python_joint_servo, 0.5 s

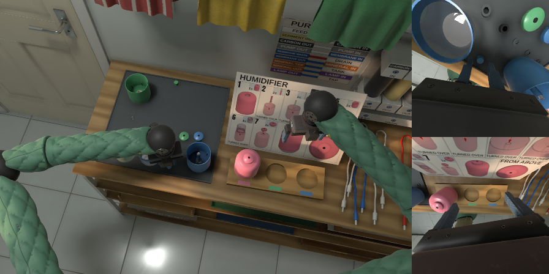R joints 141 73 -120 116 -70 101 -139, 599 -460 214, 0 0 -100, 0 -100 0, 104. L joints 95 30 -85 119 -83 94 -84, 607 -20 51, -1 -1 -100, 12 -99 0, 34. Torso joints 453. Base. Camera 147 -117 1330, 39 -3 -92, -8 -100 0
right.servo_j([2.466, 1.282, -2.095, 2.031, -1.218, 1.765, -2.421])
right.gripper.move(0.104)
left.servo_j([1.650, 0.524, -1.490, 2.072, -1.453, 1.635, -1.462])
left.gripper.move(0.034)
torso.move(0.453)
base.move(0.000, 0.000, 0.000)

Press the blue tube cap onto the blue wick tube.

left.servo_j([1.621, 0.523, -1.510, 2.077, -1.493, 1.616, -1.460])
